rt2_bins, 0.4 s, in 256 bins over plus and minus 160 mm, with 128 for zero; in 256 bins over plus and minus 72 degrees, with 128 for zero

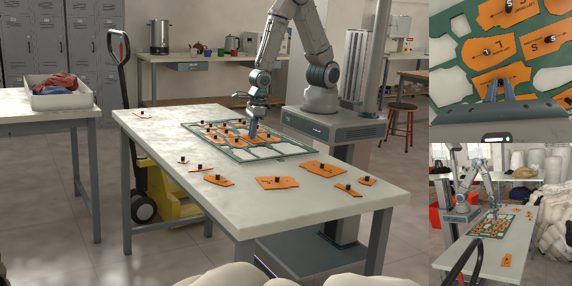R 406 22 858, 8 -2 -100, -27 -96 0, 13. Base. Camera 1275 1431 1329, -43 -85 -30, -90 44 4

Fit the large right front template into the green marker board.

0 128 128 123 128 128 128 255 128 128 128
